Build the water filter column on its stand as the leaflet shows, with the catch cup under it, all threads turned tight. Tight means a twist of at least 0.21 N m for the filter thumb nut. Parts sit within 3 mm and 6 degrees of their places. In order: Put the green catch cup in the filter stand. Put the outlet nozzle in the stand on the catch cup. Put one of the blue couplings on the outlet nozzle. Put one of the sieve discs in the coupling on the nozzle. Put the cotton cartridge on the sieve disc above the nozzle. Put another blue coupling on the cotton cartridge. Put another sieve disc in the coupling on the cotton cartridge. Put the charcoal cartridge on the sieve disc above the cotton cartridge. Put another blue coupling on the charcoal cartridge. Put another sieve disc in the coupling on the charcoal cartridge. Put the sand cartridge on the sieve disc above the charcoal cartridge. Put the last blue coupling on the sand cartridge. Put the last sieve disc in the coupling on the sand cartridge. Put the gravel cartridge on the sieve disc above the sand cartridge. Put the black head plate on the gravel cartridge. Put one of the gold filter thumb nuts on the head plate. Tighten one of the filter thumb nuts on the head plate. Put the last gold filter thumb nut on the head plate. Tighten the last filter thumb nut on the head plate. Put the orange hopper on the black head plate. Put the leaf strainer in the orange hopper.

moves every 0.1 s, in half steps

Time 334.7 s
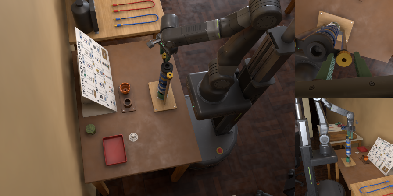C564 R527789450500600500439500579038e604684429

R500500500500396500500
R500500500500396500500
R500500500499396498500
R500500500499396498500
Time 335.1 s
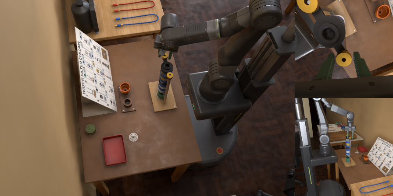C564 R527789450500600500401500513038e604684429

R499500498500396500500
R501500497500396500500
R502500499500398500500
R500500500500398500500
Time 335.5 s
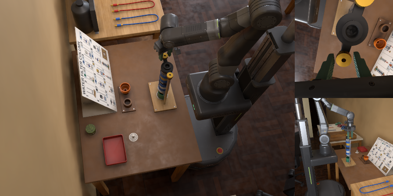C564 R527789450500600500421500439038e604684429

R500500500500396500500
R500500500500396500500
R500500500500396500500
R500498500500396500500
